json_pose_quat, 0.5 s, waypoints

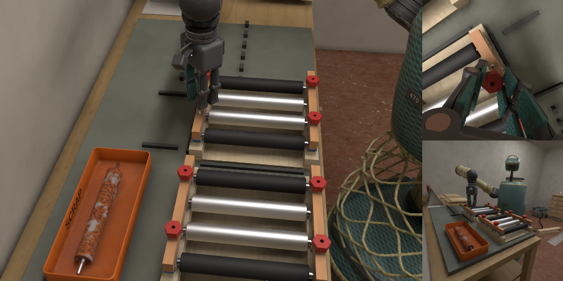R 705 -111 151, 0 1 -100, 29 -96 0, 27. Base. Camera 977 692 814, -25 -68 -69, -94 34 0
{"arm": {"position": [0.705, -0.111, 0.151], "rotation": [0.002, -0.989, -0.146, 0.000], "gripper": 0.027}, "base": [0.000, 0.000, 0.000]}

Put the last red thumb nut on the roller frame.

{"arm": {"position": [0.716, -0.103, 0.147], "gripper": 0.001}}
